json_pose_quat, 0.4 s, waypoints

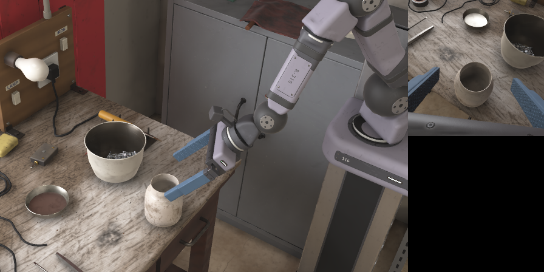R 372 -352 140, 30 -63 -72, -91 -42 0, 128. Camera 1254 160 1066, -70 -36 -62, -51 85 9
{"arm": {"position": [0.372, -0.352, 0.140], "rotation": [0.199, 0.782, -0.498, 0.317], "gripper": 0.128}}

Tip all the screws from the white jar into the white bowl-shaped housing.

{"arm": {"position": [0.359, -0.323, 0.220], "rotation": [0.197, 0.782, -0.499, 0.317]}}
